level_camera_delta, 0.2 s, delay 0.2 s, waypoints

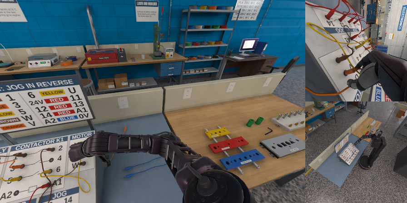R -309 475 286, -30 72 63, -88 5 -47, 16, tips 13 20 105, 12 60 105, 5 36 62, -9 34 55, -18 32 50. Base. Head -43 35. Camera 671, 0 57 82, 100 0 0

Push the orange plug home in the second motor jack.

R496500499501502498499t500500500i501496500m500500500l500500500 B500499500 E501500
